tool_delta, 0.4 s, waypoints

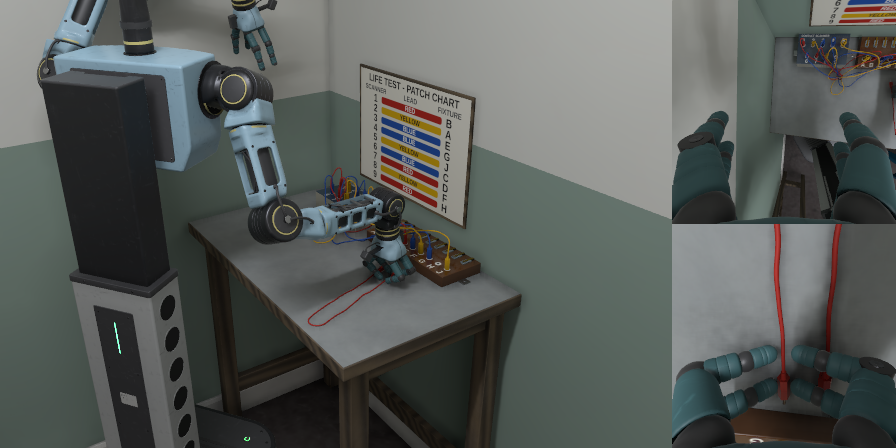R 121 857 1460, 6 100 7, -72 -1 70, 11, tips 19 -13 109, 19 14 109, -19 14 109, -19 -14 109. L -221 354 1786, 9 96 27, 59 17 -79, 112, tips 19 66 131, 19 -66 131, -19 -66 131, -19 66 131. Base. Camera 853, -1 43 90, 100 2 0

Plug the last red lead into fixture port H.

R500499503500500500489t500508500i500492500m500495500r500505500 L500500500 B500500500
